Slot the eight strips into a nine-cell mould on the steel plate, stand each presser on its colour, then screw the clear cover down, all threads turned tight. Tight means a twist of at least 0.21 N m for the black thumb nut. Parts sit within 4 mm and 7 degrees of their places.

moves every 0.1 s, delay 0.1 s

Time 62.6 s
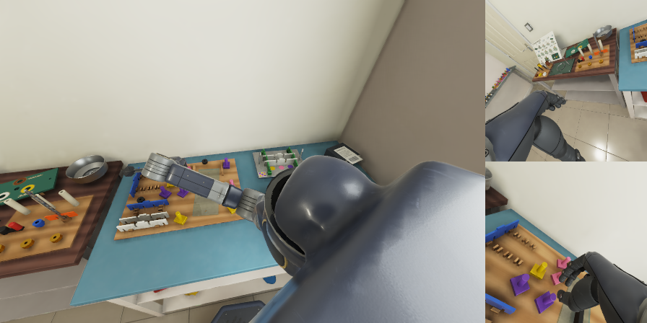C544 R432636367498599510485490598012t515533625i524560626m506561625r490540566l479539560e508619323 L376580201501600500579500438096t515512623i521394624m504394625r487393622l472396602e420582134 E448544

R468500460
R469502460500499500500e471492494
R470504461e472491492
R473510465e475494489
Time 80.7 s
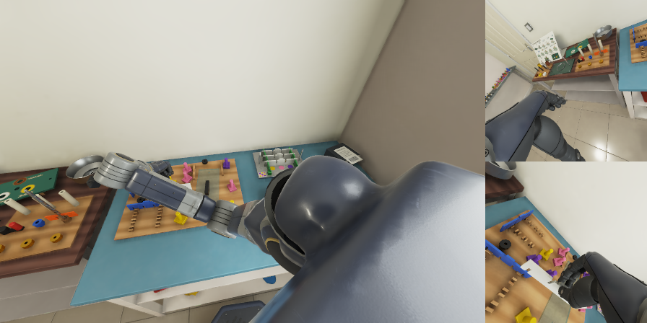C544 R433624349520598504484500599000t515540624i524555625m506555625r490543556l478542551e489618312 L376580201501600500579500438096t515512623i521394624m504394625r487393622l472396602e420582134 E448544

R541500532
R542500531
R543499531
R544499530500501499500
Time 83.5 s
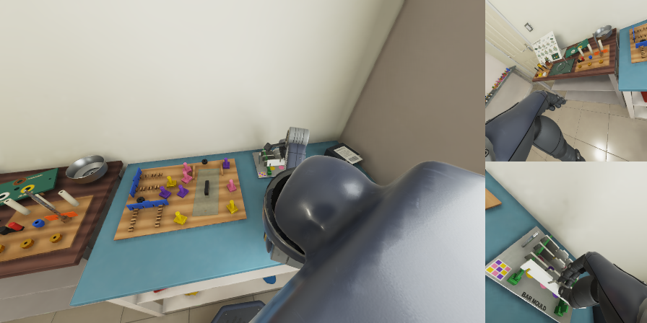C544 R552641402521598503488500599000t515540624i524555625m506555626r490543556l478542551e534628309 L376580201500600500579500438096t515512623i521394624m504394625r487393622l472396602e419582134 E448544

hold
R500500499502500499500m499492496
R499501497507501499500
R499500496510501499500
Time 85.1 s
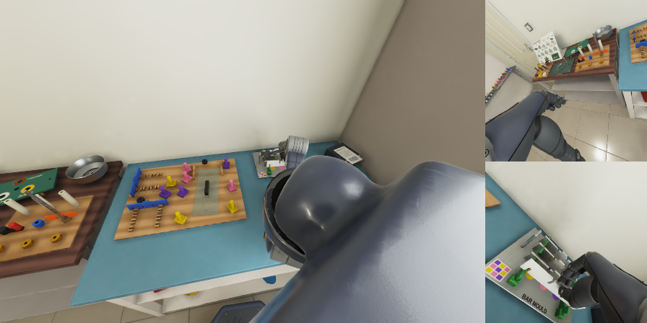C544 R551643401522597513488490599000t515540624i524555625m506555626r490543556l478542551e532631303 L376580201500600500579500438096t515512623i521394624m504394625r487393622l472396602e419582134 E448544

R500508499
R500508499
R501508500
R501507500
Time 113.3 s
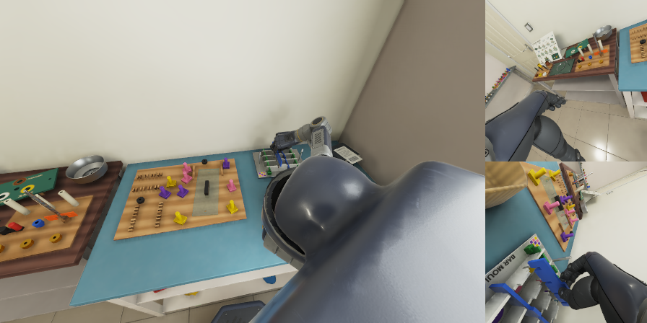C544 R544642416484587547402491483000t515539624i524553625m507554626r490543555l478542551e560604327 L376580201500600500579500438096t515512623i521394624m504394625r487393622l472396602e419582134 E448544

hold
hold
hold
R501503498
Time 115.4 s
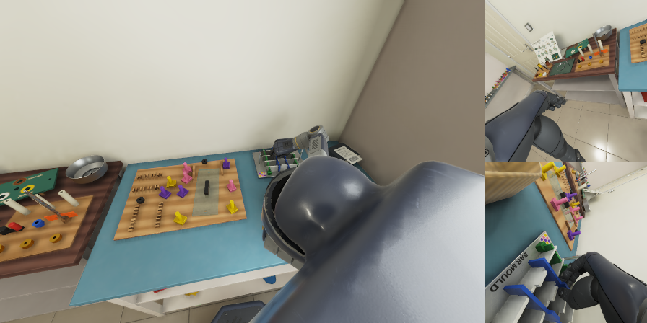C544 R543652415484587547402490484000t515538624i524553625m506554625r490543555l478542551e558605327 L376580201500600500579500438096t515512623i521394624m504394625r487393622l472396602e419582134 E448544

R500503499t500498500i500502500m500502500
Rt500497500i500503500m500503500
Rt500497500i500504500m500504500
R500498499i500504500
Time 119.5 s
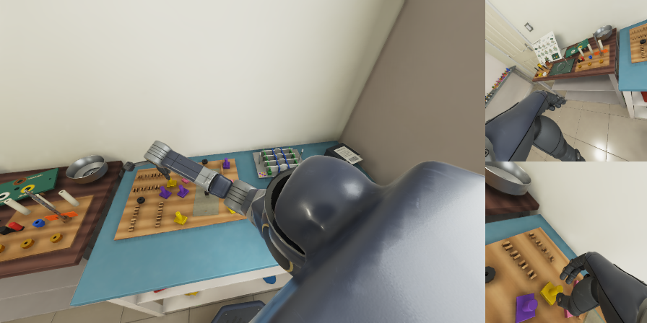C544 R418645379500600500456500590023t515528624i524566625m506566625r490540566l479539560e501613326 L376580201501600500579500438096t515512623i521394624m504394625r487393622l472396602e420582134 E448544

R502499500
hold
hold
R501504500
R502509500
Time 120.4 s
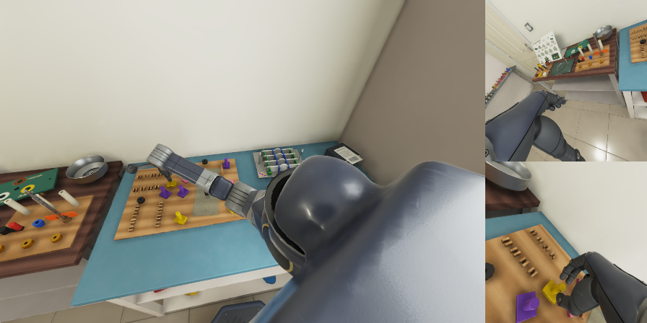C544 R418649379500600500456500590021t515529624i524565625m506565625r490540566l479539560e502615325 L376580201501600500579500438096t515512623i521394624m504394625r487393622l472396602e420582134 E448544

R501504500t500504500i500496500m500495500
Rt500504500i500496500m500495500
Rt500504500i500496500m500495500
Rt500501500i499500500m500499500
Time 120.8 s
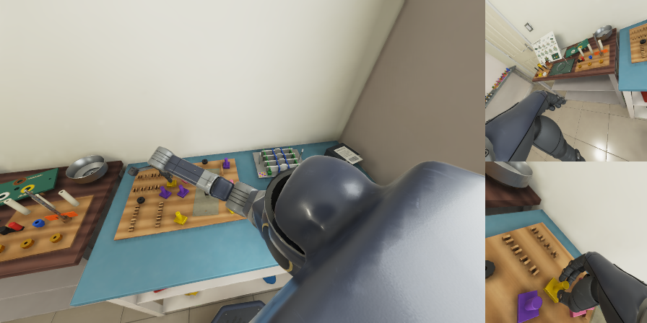C544 R418651379500600500456500590011t515533624i524560625m506558626r490540566l479539560e502615326 L376580201501600500579500438096t515512623i521394624m504394625r487393622l472396602e420582134 E448544

R501498500t501505498i499499499m500498498r500500499l500500499
R501493500t501510496i499497498m500496497r500500497l500500497
R501485500t501511496i499495498l501500497
R501474500r500500497
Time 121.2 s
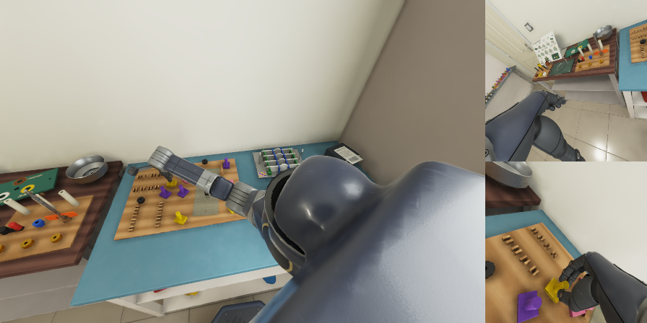C544 R418651379500600500456500590009t515534624i523560625m506557625r490540566l479539559e502614326 L376580201501600500579500438096t515512623i521394624m504394625r487393622l472396602e420582134 E448544

R504465501r500500497l501501497
R516463503
R530466506499501500500r500500497l500500498
R542477509r500501497l500500498
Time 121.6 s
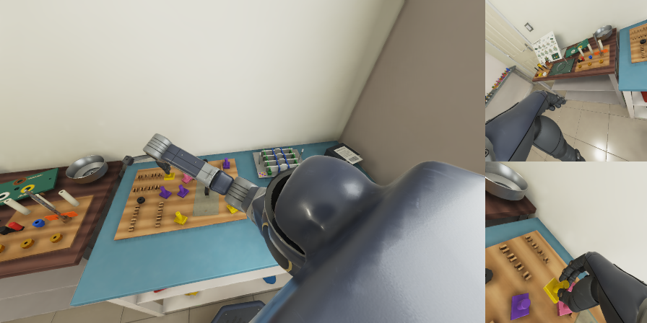C544 R421637379500600501456499590008t515536624i523560625m507557625r490540561l479540555e502612329 L376580201501600500579500438096t515512623i521394624m504394625r487393622l472396602e420582134 E448544

R550488511500501500500e530510500
R554496512e533512496
R554499511500501500500r500501498l500501498e531512492
R553500511
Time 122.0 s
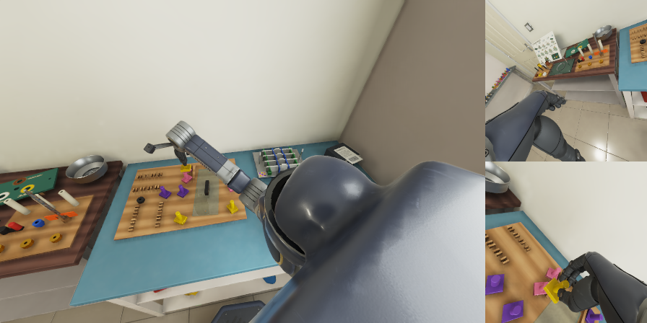C544 R441630384500600500457500590008t515536623i523560625m507557625r490540559l479540553e514616328 L376580201501600500579500438096t515512623i521394624m504394625r487393622l472396602e420582134 E448544

R553500512500501499500
R553500512r500501499l500501499
R554499512500501500500
R554499511
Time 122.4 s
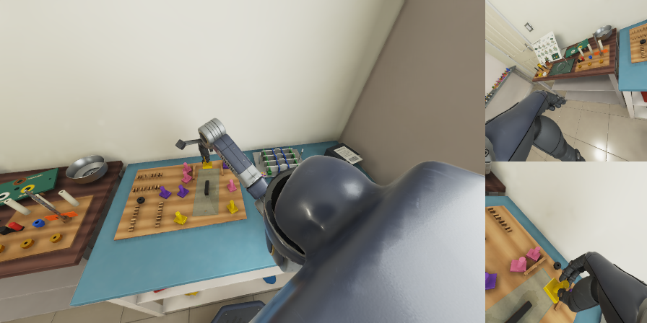C544 R465630389500600501458499591008t515536623i523560625m507557625r490541557l478541551e526621323 L376580201501600500579500438096t515512623i521394624m504394625r487393622l472396602e420582134 E448544

R554500511500502500500t500508497r499501499
R553500512e520502493
R553500511
R553499512500501499500
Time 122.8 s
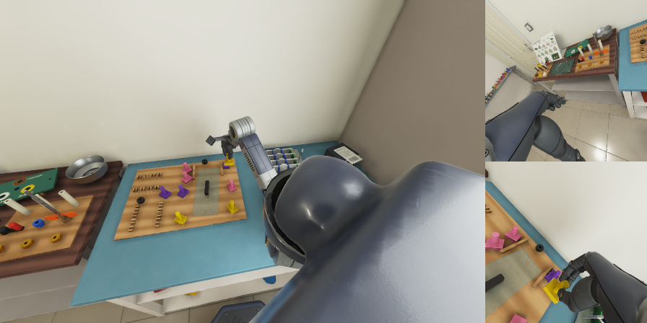C544 R488630394500600501460499592008t515535623i523560625m507557625r490542556l478541551e535623318 L376580201501600500579500438096t515512623i521394624m504394625r487393622l472396602e420582134 E448544

R553499511
R553499511500501500500
R553500511500502500500
R553502512
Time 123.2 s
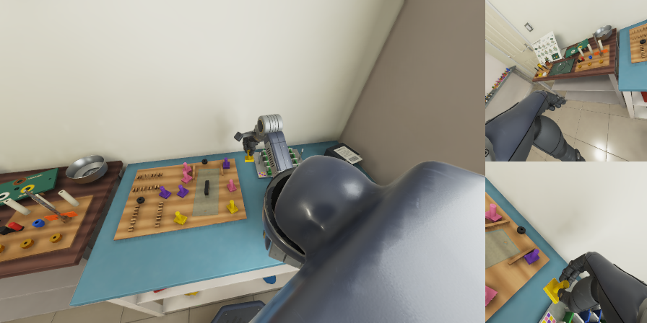C544 R511630399500600501461499592008t515535623i523560625m507557625r490542556l478541551e542623316 L376580201501600500579500438096t515512623i521394624m504394625r487393622l472396602e419582134 E448544

R552504511
R545508509500501500500e515495499
R536513507
R521514504
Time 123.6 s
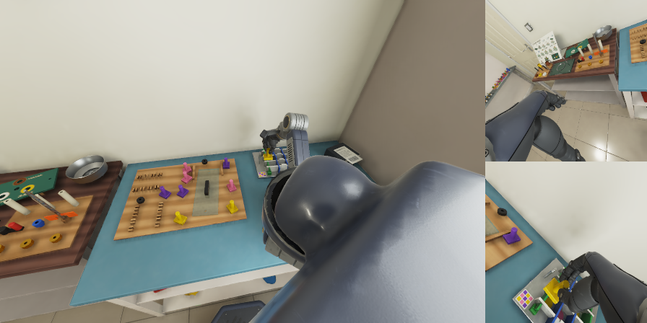C544 R533632404500600500463500593008t515535623i523560625m507557625r490542556l478541551e548621315 L376579201500600500579500438096t515512623i521394624m504394625r487393622l472396602e419582134 E448544

R508513501
R502508499
hold
Rt499508498i500495499m499496498r500501500
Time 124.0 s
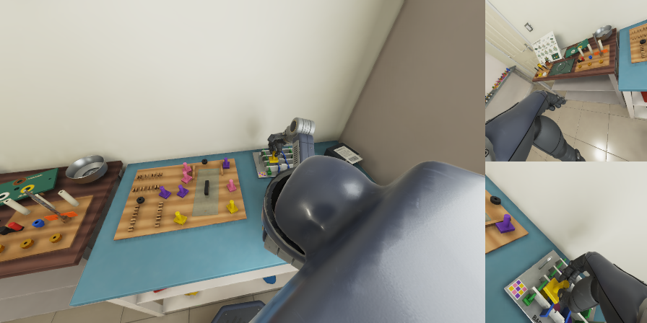C544 R539637405500600500463500593008t515535623i523560625m507557625r490542556l478541551e549621314 L376579201500600500579500438096t515512623i521394624m504394625r487393622l472396602e419582134 E448544

hold
R500500500
hold
R501501499501499501500
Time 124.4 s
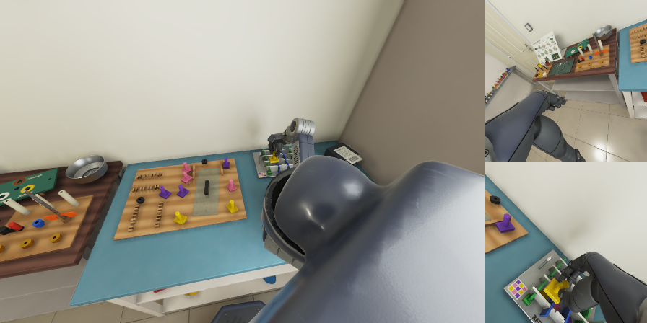C544 R539637405500600500463500593008t514535624i524559625m506557625r490543556l478541551e549622314 L376579201500600500579500438096t515512623i521394624m504394625r487393622l472396602e419582134 E448544

R502503497501497504500
R502505497501496505500
R501505499501498503500
R501504499
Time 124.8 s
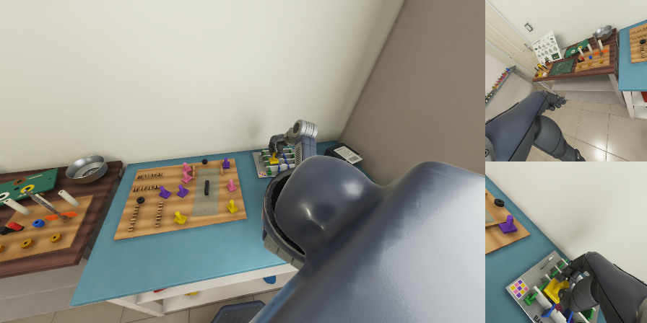C544 R539639405497600501461497592008t514535624i524559625m506557625r490543556l478541551e549622313 L376579201500600500579500438096t515512623i521394624m504394625r487393622l472396602e419582134 E448544

R501505499
R501506500t501509498m500496499
R500506499
R500505499
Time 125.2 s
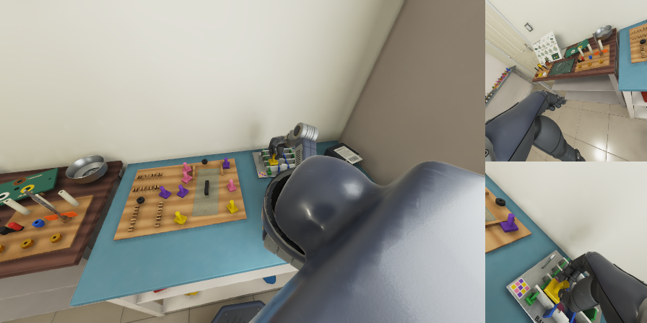C544 R539642405495600502460496592008t514535624i524559625m506557625r490543556l478541551e548623312 L376580201500600500579500438096t515512623i521394624m504394625r487393622l472396602e419582134 E448544

Ri499495498
hold
hold
R500498500t501511497
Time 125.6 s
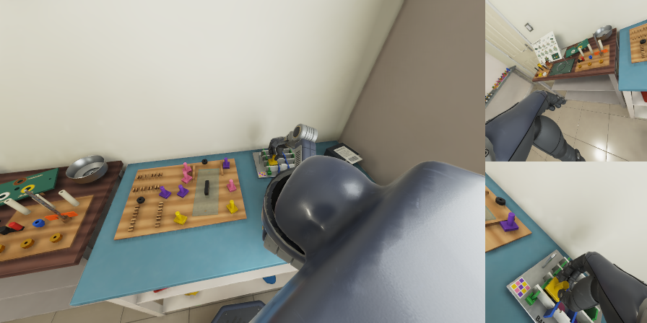C544 R539642405495600502460496592008t514535624i524559625m506556625r490543556l478541551e548623312 L376580201500600500579500438096t515512623i521394624m504394625r487393622l472396602e419582135 E448544

R500493500
R501490500
R501489499
hold
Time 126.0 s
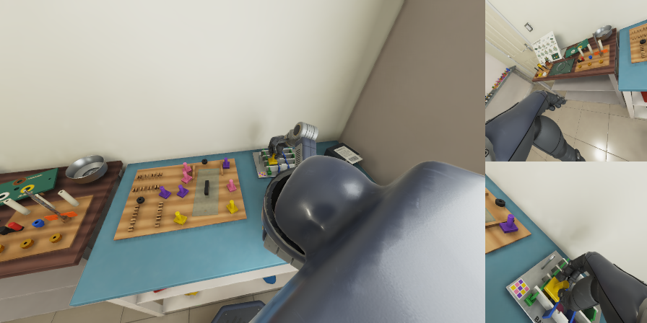C544 R539640405495600502460496592007t514536624i524560625m506556625r490543556l478541551e549623312 L376579201501600500579500438096t515512623i521394624m504394625r487393622l472396602e419582134 E448544

hold
R500499499
hold
hold
R501500500497501498500
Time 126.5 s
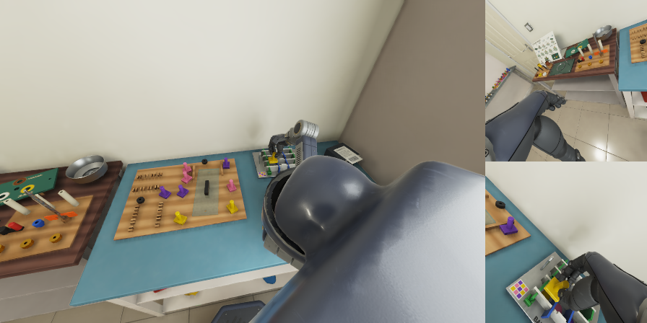C544 R539638405495600502460496592007t514536624i524560625m506556625r490543556l478541551e549622313 L376579201500600500579500438096t515512623i521394624m504394625r487393622l472396602e419582134 E448544

R502500500494502497500
R501502500495502498500
R501504500
R501505499
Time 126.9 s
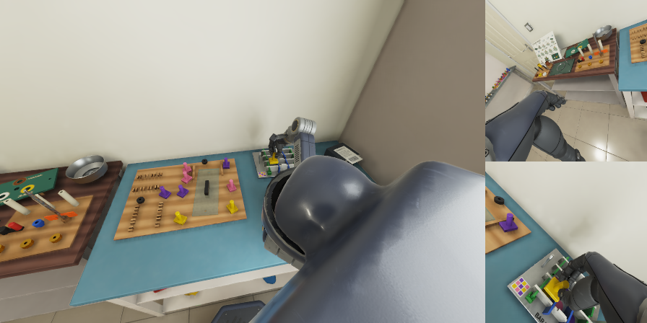C544 R539639405498600496462503592007t514536624i524560625m506556625r490543556l478541551e549621315 L376579201500600500579500438096t515512623i521394624m504394625r487393622l472396602e419582134 E448544

R501505499
R501506499
R500506499
hold
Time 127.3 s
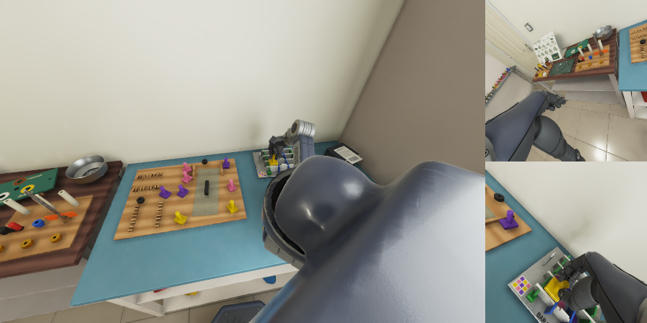C544 R539642405498600496462503592007t514536624i524560625m506556625r490543556l478541551e549621314 L376579201500600500579500438096t515512623i521394624m504394625r487393622l472396602e419582134 E448544

hold
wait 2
Rt502509497i498494498
R500500499
hold
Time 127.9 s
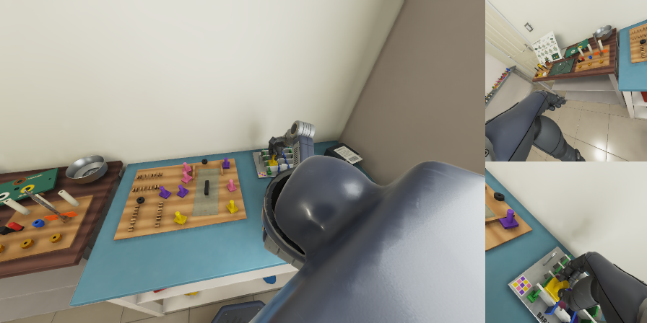C544 R539643405498600496462503592007t514536624i524560625m506556625r490543556l478541551e548622314 L376579201500600500579500438096t515512623i521394624m504394625r487393622l472396602e419582134 E448544

hold
hold
R501504499
R501509499
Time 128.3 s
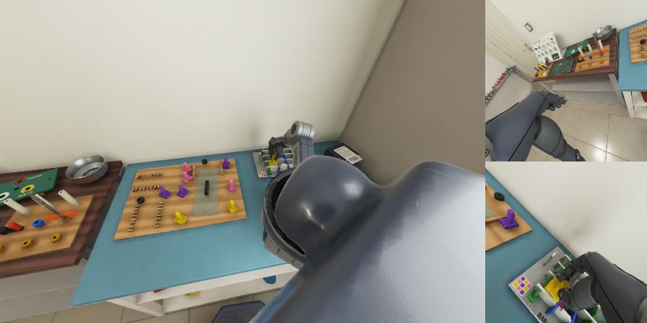C544 R539643405498600496462503592007t515536624i524560625m506556625r490543556l478541551e548622314 L376579201500600500579500438096t515512623i521394624m504394625r487393622l472396602e419582134 E448544

R501513499
R500513499t501507498i499495499m500497499
R500511499t500502500i500498500m500499500
R500508500t500499500i500501500m500501500
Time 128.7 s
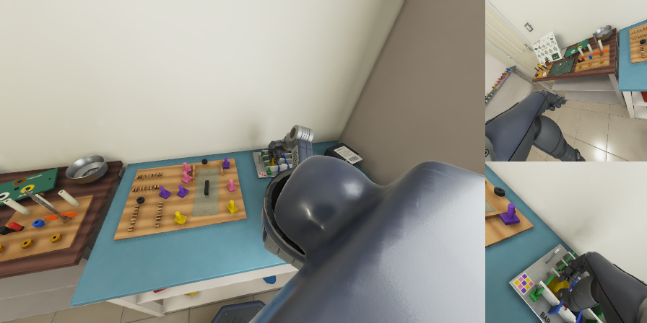C544 R539648405498600496462503592008t515535624i524560625m506556625r490543556l478541551e547623312 L376579201500600500579500438096t515512623i521394624m504394625r487393622l472396602e419582134 E448544

Rt500498500i500502500m500502500
R501500499t500497500i500503500m500504500
hold
R501498499
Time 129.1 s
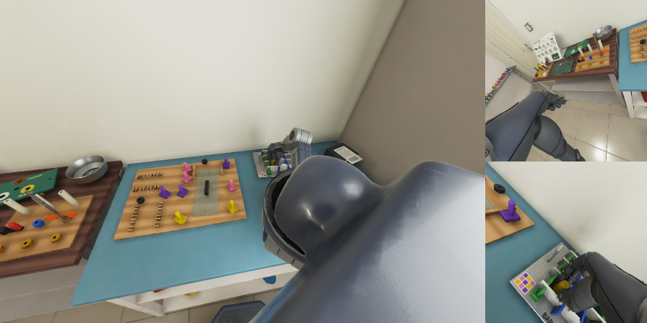C544 R539650405498600496462503592013t514533624i524562625m506559625r490543556l478541551e547624312 L376579201500600500579500438096t515512623i521394624m504394625r487393622l472396602e419582134 E448544

R501492500t500499500i500499500m500503500r500498503l500499504
R499484500500499500500i500499500r500499503l500499503e506495504
R492476499500497500500t501499500r500498506l501498505
R483471498501494500500t501497500i500503500m500503500r500499504l501500503
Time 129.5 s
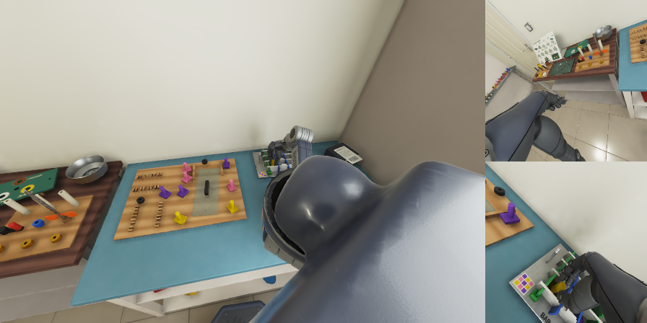C544 R539647405498600496461503592016t514531624i524562625m506562625r490542558l478541553e548623313 L376579201500600500579500438096t515512623i521394624m504394625r487393622l472396602e419582134 E448544

R468475498501491500500l500500503
R456484497500489500500r500500502l500500503
R450491497500488500500t500499500r500500502l500500502
R450496497501488500500r500500502
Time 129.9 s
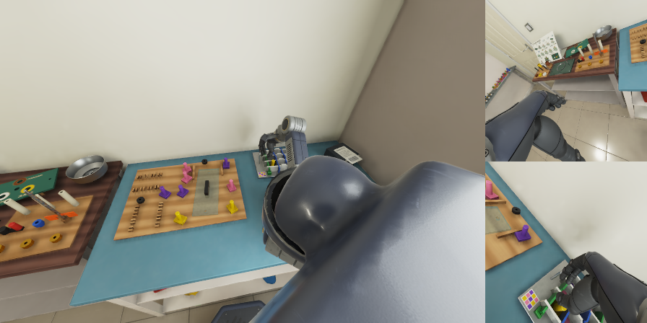C544 R526637404499600496450503587022t515529624i524565625m506565625r490541563l478540557e547620317 L376580201500600500579500438096t515512623i521394624m504394625r487393622l472396602e419582134 E448544

R450499495501488501500r500500502l501500501
R450500493500488501500
R449500491500488500500e489498507
R450499489501489500500l500499501e489498507
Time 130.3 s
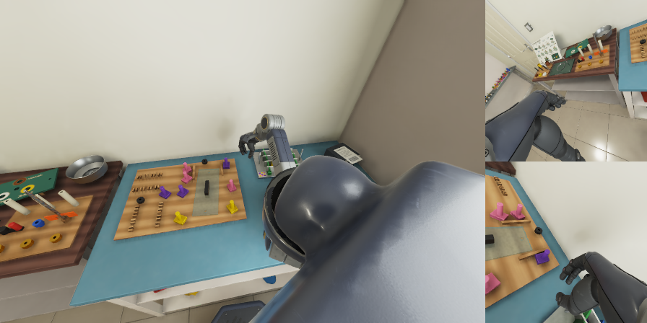C544 R506636403499600497437502578022t515528624i524565625m506565625r490541565l478540559e541620321 L376580201500600500579500438096t515512623i521394624m504394625r487393622l472396602e419582134 E448544

R451499487501489501500e488499506
R452499484501488501500
R453499481501488501500
R454499479501488500500
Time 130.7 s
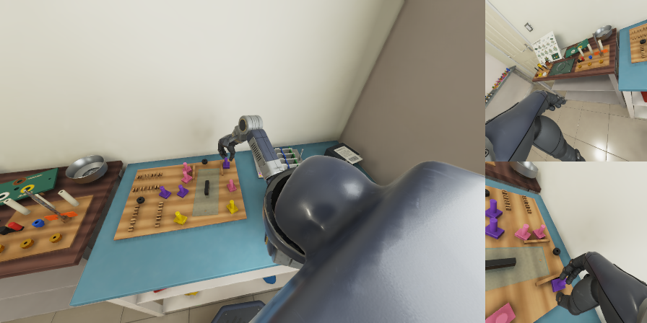C544 R481636397500600498423501563022t515528624i524565625m506565625r490541565l478539560e536619323 L376579201500600500579500438096t515512623i521394624m504394625r487393622l472396602e419582134 E448544

R456500476500488500500
R457499473500488501500
R458499470501488501500
R459500469501489500500
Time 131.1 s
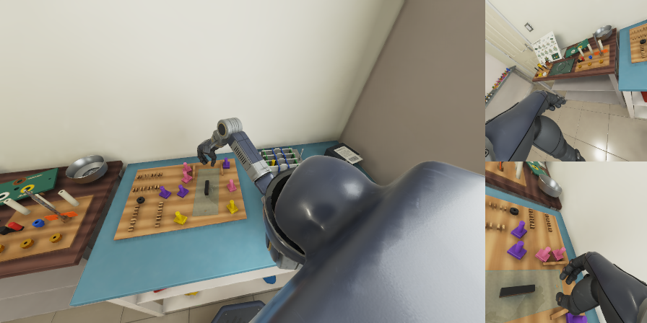C544 R461636386500600499412501548022t515528624i524565625m506565625r490541565l478539560e529619325 L376579201500600500579500438096t515512623i521394624m504394625r487393622l472396602e420582134 E448544

R460502469500489500500e487498502
R462505469500488501500e488498502
R467510473501489501500
R472515478501491500500
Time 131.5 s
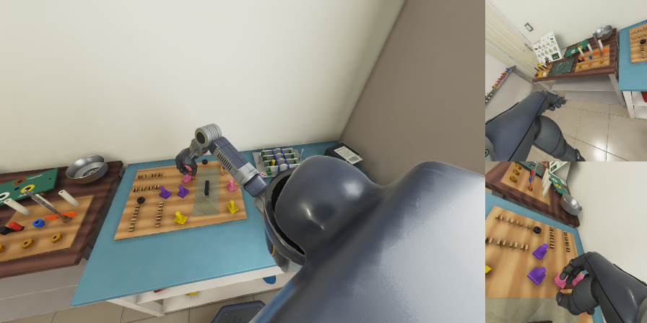C544 R443637373500600499405500531022t515528624i524565625m506565625r490541565l478539560e523619325 L376580201501600500579500438096t515512623i521394624m504394625r487393622l472396602e420582134 E448544

R483517486500494500500
R494515493
R499508498
hold
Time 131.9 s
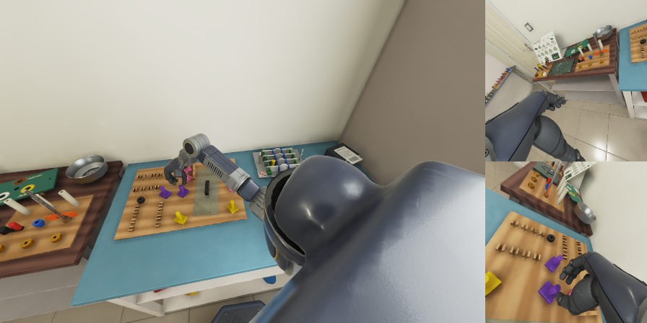C544 R434643367501600500403501522022t515528624i524565625m506565625r490541565l478539560e520620324 L376580201501600500579500438096t515512623i521394624m504394625r487393622l472396602e420582134 E448544

hold
hold
R501500500
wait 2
R501500501
hold
